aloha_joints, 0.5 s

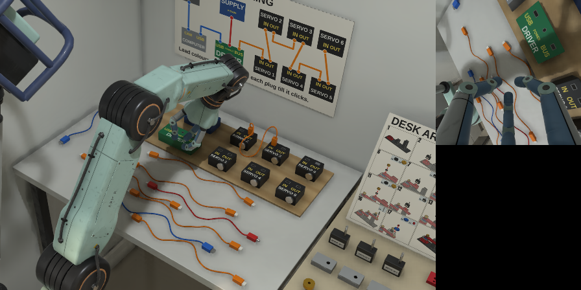R joints 4 13 82 23 87 53, 466 67 115, -21 39 -90, 43 -79 -44, 26, tips 0 -21 147, 18 11 147, -18 10 147. Torso joints 56. Base. Camera -564 -673 1152, 66 40 -64, 56 -83 5
[0.068, 0.226, 1.430, 0.403, 1.512, 0.927, 0.18, 0.000, -0.021, 0.147, 0.018, 0.011, 0.147, -0.018, 0.010, 0.147, 0.056, 0.000, 0.000, 0.000]

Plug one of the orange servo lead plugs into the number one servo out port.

[0.104, 0.162, 1.732, 0.709, 1.371, 0.948, 0.18, 0.000, -0.021, 0.147, 0.018, 0.010, 0.147, -0.018, 0.011, 0.147, 0.056, 0.000, 0.000, 0.000]
